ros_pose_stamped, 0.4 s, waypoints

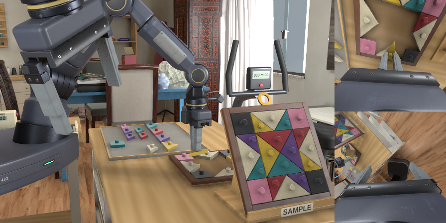R 603 -237 1125, 0 39 -92, 4 -92 -39, 110. L 479 378 881, 0 0 -100, 79 -61 0, 14. Base. Camera 919 -591 1197, -48 86 -19, 87 49 -1
right_pose: {position: {x: 0.6027, y: -0.2366, z: 1.1249}, orientation: {x: -0.980, y: -0.020, z: -0.004, w: 0.198}}
right_gripper: {position: 0.1100}
left_pose: {position: {x: 0.4795, y: 0.3780, z: 0.8811}, orientation: {x: -0.897, y: -0.442, z: 0.001, w: 0.002}}
left_gripper: {position: 0.0142}
base: {forward: 0.0000, left: 0.0000, turn_left: 0.000}

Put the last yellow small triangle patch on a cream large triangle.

right_pose: {position: {x: 0.6029, y: -0.2370, z: 1.1247}, orientation: {x: -0.980, y: -0.020, z: -0.003, w: 0.199}}
left_pose: {position: {x: 0.5468, y: 0.3513, z: 0.8692}, orientation: {x: -0.790, y: -0.613, z: -0.001, w: 0.001}}
left_gripper: {position: 0.0127}
base: {forward: 0.0001, left: 0.0000, turn_left: -0.001}
